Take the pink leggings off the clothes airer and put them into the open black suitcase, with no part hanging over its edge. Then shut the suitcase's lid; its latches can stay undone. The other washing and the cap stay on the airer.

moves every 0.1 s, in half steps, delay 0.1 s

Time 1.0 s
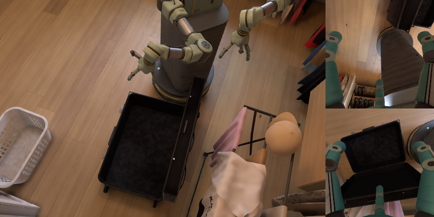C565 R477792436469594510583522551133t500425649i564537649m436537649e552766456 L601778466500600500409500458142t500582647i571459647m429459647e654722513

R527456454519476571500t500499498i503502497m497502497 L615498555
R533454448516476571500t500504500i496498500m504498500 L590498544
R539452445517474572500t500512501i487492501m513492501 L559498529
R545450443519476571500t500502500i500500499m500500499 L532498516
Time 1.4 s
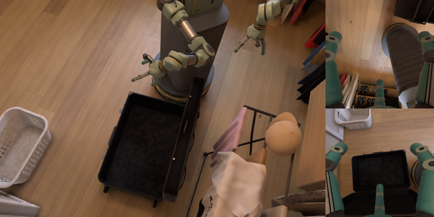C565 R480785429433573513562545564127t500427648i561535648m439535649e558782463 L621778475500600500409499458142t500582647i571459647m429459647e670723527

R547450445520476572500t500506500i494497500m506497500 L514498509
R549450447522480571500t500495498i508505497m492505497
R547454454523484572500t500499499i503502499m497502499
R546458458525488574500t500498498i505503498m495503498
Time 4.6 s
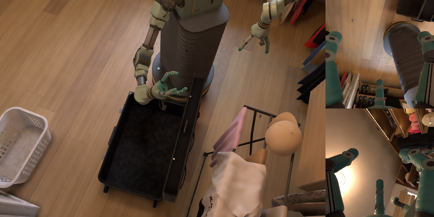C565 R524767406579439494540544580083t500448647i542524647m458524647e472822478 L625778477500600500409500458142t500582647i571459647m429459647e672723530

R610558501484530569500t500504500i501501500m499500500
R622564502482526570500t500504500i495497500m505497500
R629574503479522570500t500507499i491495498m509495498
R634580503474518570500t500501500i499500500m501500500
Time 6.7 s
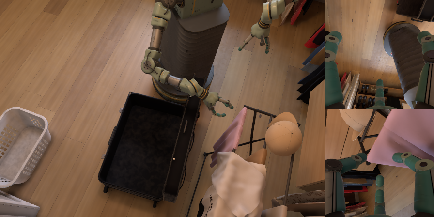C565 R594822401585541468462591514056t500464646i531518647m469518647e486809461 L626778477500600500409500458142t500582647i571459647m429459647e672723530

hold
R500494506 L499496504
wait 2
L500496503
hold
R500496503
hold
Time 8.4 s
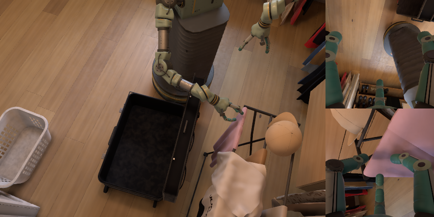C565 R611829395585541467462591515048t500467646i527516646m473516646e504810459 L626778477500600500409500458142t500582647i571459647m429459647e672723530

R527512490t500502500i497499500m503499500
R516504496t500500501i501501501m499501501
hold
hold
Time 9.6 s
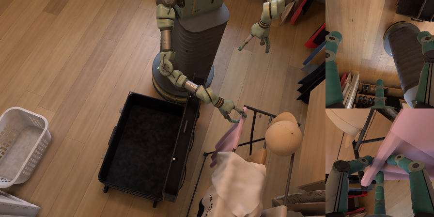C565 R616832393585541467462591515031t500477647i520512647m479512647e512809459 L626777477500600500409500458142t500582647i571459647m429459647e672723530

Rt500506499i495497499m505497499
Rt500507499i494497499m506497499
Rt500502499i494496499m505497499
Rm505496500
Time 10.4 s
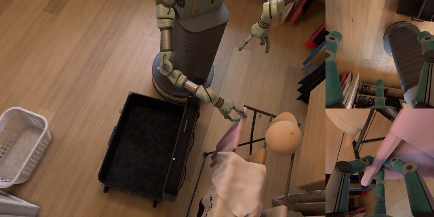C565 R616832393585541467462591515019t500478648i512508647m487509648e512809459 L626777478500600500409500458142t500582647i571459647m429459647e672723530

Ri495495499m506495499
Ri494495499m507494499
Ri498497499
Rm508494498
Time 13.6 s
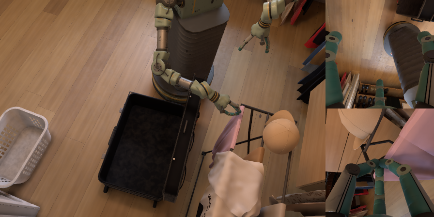C565 R608822396585541467462591515000t500491647i507503648m493503648e501807457 L626777478500600500409500458142t500582647i571459647m429459647e672723530

Rt500504498
Ri493496496
hold
hold
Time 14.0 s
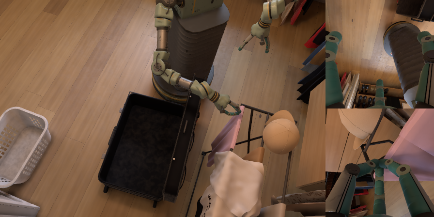C565 R608822396585541467462591515000t500491647i506503648m494503648e501807457 L626777478500600500409500458142t500582647i571459647m429459647e672723530

Rm507497496
hold
Ri494497496m506497496
hold
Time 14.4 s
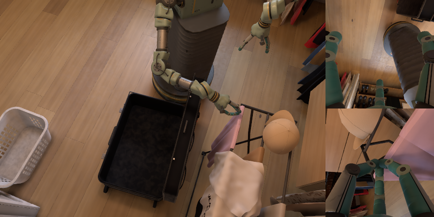C565 R608822396585541467462591515000t500491647i506503648m494503648e501807457 L626777478500600500409500458142t500582647i571459647m429459647e672723530

Rt500504498
hold
hold
hold
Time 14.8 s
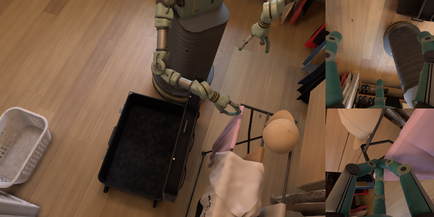C565 R608822396585541467462591515000t500491647i506503647m494503647e501807457 L626777478500600500409500458142t500582647i571459647m429459647e672723530

hold
Ri495497497
Rm505496497
hold
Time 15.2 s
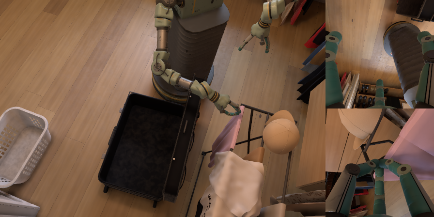C565 R608822396585541467462591515000t500492647i506503647m494503647e501807457 L626777478500600500409500458142t500582647i571459647m429459647e672723530

hold
Rm505497497
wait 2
R494500506i496497497
R487506507t500501499i499499498m501499498
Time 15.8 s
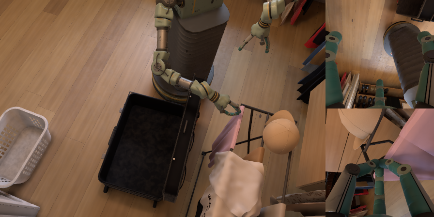C565 R608822396585541467462591515000t500491647i506503647m494503647e501807457 L626777478500600500409500458142t500582647i571459647m429459647e672723530

R474516511t500496499i506503499m494503499
R464524515t500497500
R467524515t500494500i508504500m492504500
R474518514i505503501m495503501
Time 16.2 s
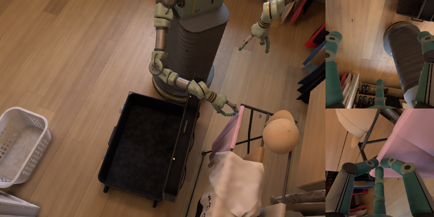C565 R604825398585541467462591515008t500488646i511505646m489505646e498808459 L626777478500600500409500458142t500582647i571459647m429459647e672723530

R486508508t500488500i510506500m490506500
Rt500482500i515509500m485509500
Rt500481500i516510500m484510500
hold
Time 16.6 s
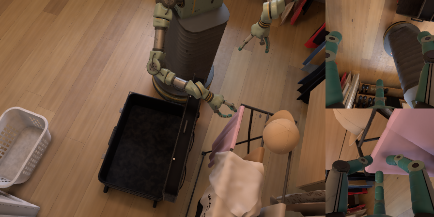C565 R601827399585541467462591515038t500473647i523512646m477512646e494810460 L626777478500600500409500458142t500582647i571459647m429459647e672723530

hold
hold
hold
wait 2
R507502499
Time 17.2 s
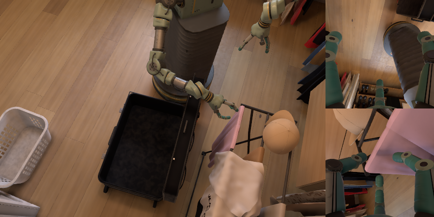C565 R601827399585541467462591515057t500464647i532518647m468518647e494810460 L626777478500600500409500458142t500582647i571459647m429459647e672723530

R517506495m501500500
R534514489t500504499i495498499m505497499
R544520485t500503500i497499500m503499500
R547522485i497498499m503498499
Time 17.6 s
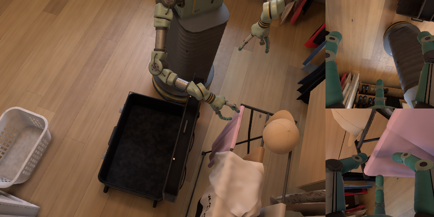C565 R605828397585541467462591515052t500466646i530517646m471517646e497810460 L625777478500600500409500458142t500582647i571459647m429459647e672723530

R543518486t500505499i493496498m507496498
R530512490t500501500i499499500m501499500
R518506493t500504499i496498499m504498499
Rt500499501i502501502m497502502
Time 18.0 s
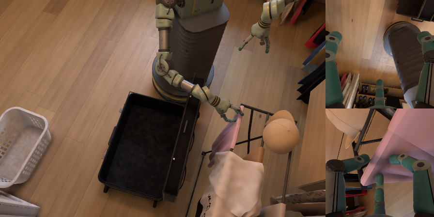C565 R611832395585541467462591515044t500469646i526515645m475514645e506810459 L626778478500600500409500458142t500582647i571459647m429459647e672723530

R504498501
Ri503502502
Rt500504500i497499500m503498500
Rt500505500i495497500m505497500
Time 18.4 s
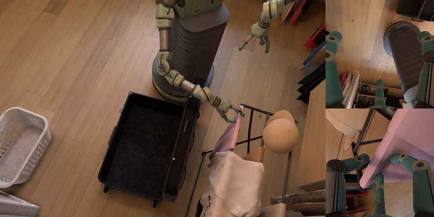C565 R612832394585541467462591515047t500469647i527516647m473516647e507810459 L626777478500600500409500458142t500582647i571459647m429459647e672723530

Rt500505500
Rt500505500i495497500m505497500
Rt500505500i495497500m505497500
Rt500506500i495496500m505497500
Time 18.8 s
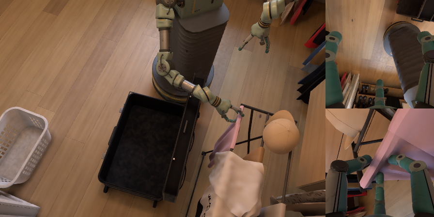C565 R612832394585541467462591515036t500474647i522513647m478513647e507810459 L626777478500600500409500458142t500582647i571459647m429459647e672723530

Rt500506499i495496499m506496499
Rt500502499i494496499m506496499
Ri494496499m506496499
Rm505496499
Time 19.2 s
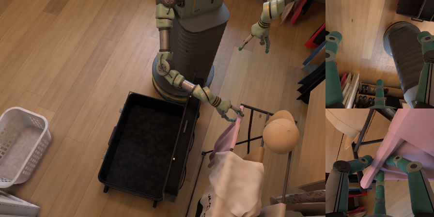C565 R612832394585541467462591515028t500475648i517511647m483511647e507810459 L626777478500600500409500458142t500582647i571459647m429459647e672723530

Ri495496499m505496499
Ri495496499m505496499
hold
Ri495496500m505496500
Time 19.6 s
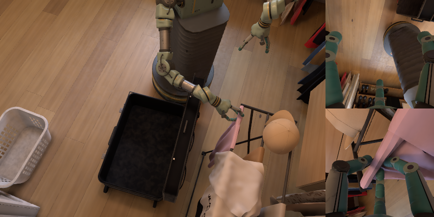C565 R612832394585541467462591515022t500475647i513508647m487508647e507810459 L626777478500600500409500458142t500582647i571459647m429459647e672723530

Ri495496500
Ri495496499m505496499
Ri494495499m506495499
Ri494495499m506495499
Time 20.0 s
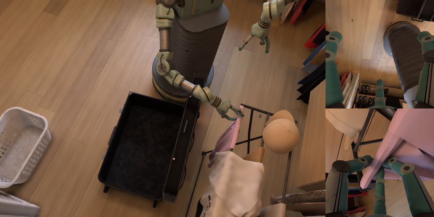C565 R612832394585541467462591515017t500475647i510506648m490507648e507810459 L626777478500600500409500458142t500582647i571459647m429459647e672723530

Ri494495499m506495499
Ri493495498m507495498
Ri492494498m508494498
Rt500506498i492494495m508494495
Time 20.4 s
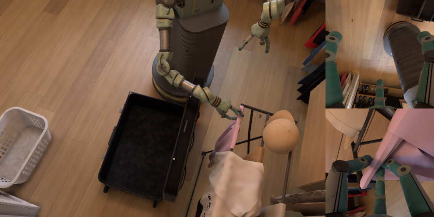C565 R612833394585541467462591515012t500475647i506505649m493506649e507810459 L626777478500600500409500458142t500582647i571459647m429459647e672723530

Rt500510497i488491492m512491492
Rt500514495i485489489m515489489
hold
R497494503
R496492504
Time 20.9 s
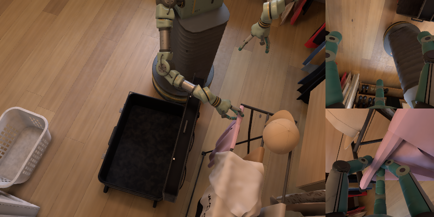C565 R612833394585541467462591515010t500476647i505505649m495505649e507810459 L626778478500600500409500458142t500582647i571459647m429459647e672723530

R493492504
R491492506
R490490507
R489490508
R487488507
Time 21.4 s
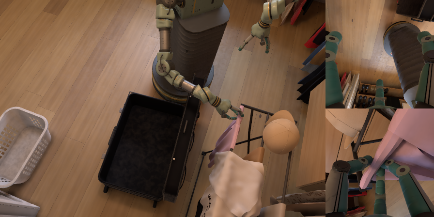C565 R612833395585541467462591515010t500476647i505505649m495505649e507810459 L626778478500600500409500458142t500582647i571459647m429459647e672723530

R487488507
hold
hold
R491488506
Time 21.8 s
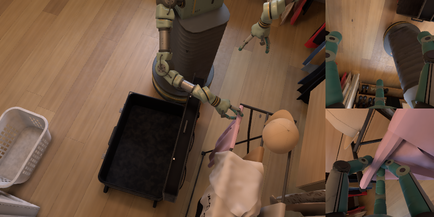C565 R611832395585541467462591515010t500476647i505505649m495506649e506810459 L626778478500600500409500458142t500582647i571459647m429459647e672723530

hold
hold
hold
hold
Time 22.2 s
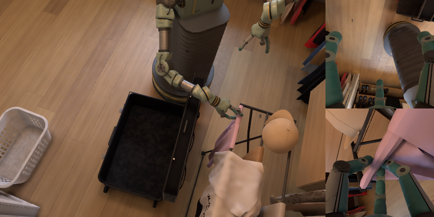C565 R611832395585541467462591515010t500476647i505505649m495506649e505810459 L626778477500600500409500458142t500582647i571459647m429459647e672723530

hold
hold
hold
hold
R493488504
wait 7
R499492501
R504494499
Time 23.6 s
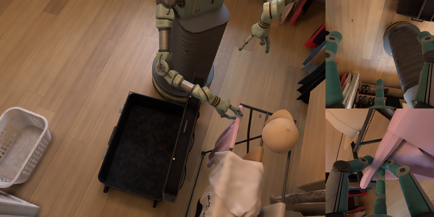C565 R611832395585541467462591515010t500476647i505505649m495506649e505810459 L626778478500600500409500458142t500582647i571459647m429459647e672723530

R506494497
hold
R504494499
hold
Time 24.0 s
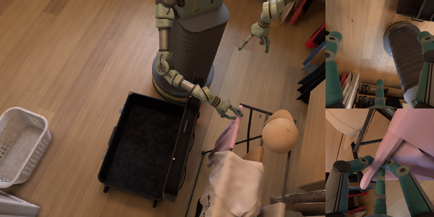C565 R611832395585541467462591515010t500477647i505506649m495506649e506810459 L625777478500600500409500458142t500582647i571459647m429459647e672723530

hold
R503494500t500511496
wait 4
Ri486490490m514490490
Rt500509496i487490491m513490491
R500492503t500509497i488491492m513491492
R497492503t500508497m512491492
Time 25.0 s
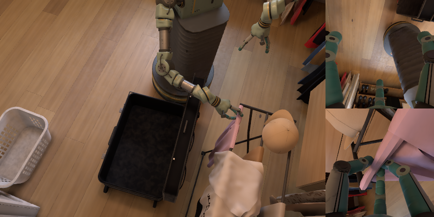C565 R612833395585541467462591515009t500477647i505505648m494506648e507810459 L626777478500600500409500458142t500582647i571459647m429459647e672723530

Ri489491493m512491493
R496490504m511491493
Rt500507497
R494490506
Rm511491493
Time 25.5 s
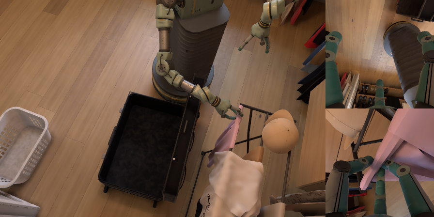C565 R612832395585541467462591515010t500478647i505506649m494506649e506810459 L626778477500600500409500458142t500582647i571459647m429459647e672723530

R491490506i489491493
hold
R491488506t500507498
R490488507
R489488506i489491493
R489488506
R489488506
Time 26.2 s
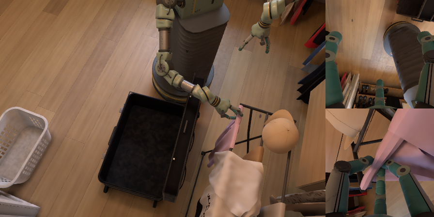C565 R611832395585541467462591515011t500478647i506506649m494506649e505810459 L626778477500600500409500458142t500582647i571459647m429459647e672723530

R489486506
R489486506
hold
R490486504t500507497
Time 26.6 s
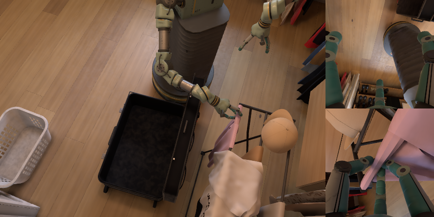C565 R610832395585541467462591515011t500478647i506507649m494507649e504810459 L626778478500600500409500458142t500582647i571459647m429459647e672723530

R490486504
R490486504
R490486504
hold
